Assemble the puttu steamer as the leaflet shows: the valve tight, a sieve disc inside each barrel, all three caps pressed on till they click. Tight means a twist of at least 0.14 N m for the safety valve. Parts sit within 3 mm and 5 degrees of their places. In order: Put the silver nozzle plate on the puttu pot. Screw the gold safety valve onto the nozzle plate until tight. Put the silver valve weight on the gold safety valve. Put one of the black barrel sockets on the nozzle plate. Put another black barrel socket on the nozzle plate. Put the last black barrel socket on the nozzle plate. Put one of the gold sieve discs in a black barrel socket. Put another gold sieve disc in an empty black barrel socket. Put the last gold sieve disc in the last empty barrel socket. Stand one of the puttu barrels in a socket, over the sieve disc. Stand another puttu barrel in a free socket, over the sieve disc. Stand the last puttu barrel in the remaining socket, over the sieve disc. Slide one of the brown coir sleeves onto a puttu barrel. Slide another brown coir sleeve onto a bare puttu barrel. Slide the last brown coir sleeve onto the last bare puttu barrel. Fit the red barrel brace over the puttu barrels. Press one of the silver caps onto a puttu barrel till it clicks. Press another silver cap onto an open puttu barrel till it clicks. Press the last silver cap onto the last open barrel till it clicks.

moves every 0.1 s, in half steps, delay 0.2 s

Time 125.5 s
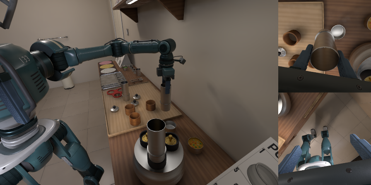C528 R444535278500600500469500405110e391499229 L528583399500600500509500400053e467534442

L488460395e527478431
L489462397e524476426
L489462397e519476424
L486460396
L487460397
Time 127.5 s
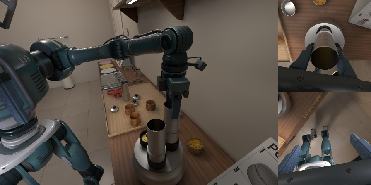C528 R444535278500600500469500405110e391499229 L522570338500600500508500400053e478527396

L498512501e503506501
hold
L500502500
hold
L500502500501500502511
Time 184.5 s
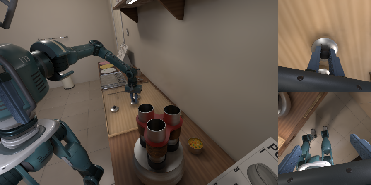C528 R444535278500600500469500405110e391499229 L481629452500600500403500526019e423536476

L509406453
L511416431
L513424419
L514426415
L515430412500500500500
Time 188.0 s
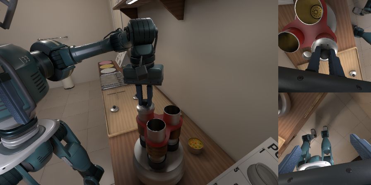C528 R444535278500600500469500405110e391499229 L501564342500600500403500526019e476521411

L500526500
L500534500
hold
hold
hold
L500516500
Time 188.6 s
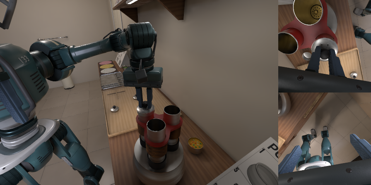C528 R444534278500600500469500405110e391499229 L501565342501600499403501526019e476522412

L500502500
L500496500
L500492500
hold
hold
hold
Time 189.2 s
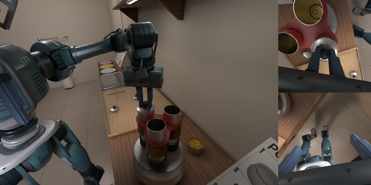C528 R444535278500600500469500405110e391499229 L501565342500600500403500526019e476521412

L500502500
L500506500500500500511
L498506501
hold
L500502500
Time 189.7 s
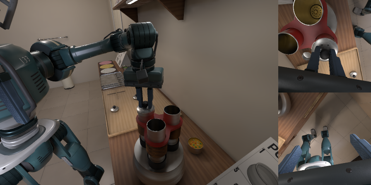C528 R444534278500600500469500405110e391499229 L501565342500600500403500526025e476522411

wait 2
L500482500
L502462506500500500506
L509454533
L513462566
L515480593e484492573
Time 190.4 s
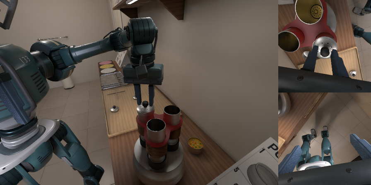C528 R444535278500600500469500405110e391499229 L501561343500600500404500526032e476520411

L514500606
L509514610
L505520610
L500526610
L495530607
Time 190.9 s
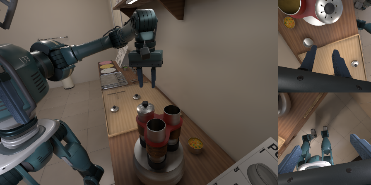C528 R444535278500600500469500405110e391499229 L504558366500600499403500526036e471520431

L493534606e448518581
L492538604
L489540603
L487542602
L485544603
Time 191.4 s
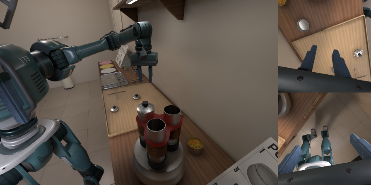C528 R444534278500600500469500405110e391499229 L502566395500600499403501526036e458526454

L483544599
L483546599
L482548600501500502500
L481550598
L480552596
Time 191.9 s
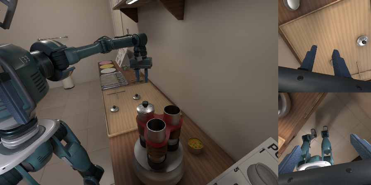C528 R444535278500600500469500405110e391499229 L498578423500600500403500526036e440533469

L478552597
L477552593
L476554596
L478554595
Re500500500 L478558591e461506509
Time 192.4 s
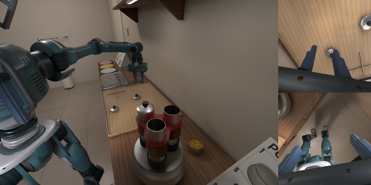C528 R444535278500600500469500405110e391499229 L492592449500600500403500526036e423534476

L478564584500500500500
L483578565
L486592546
L494580522
L497556508
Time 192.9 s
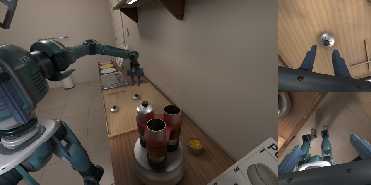C528 R444534278500600500469500405110e391499229 L485609472500600500403500526036e414535478

L498528501
L500508500
hold
hold
L499520498
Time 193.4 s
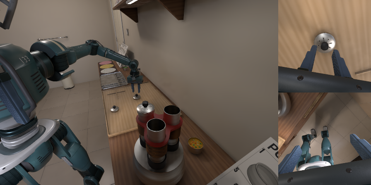C528 R444535278500600500469500405110e391499229 L484622475500600500403500526036e417535478

L499540498
L500546500
L500540500
L498524501
hold
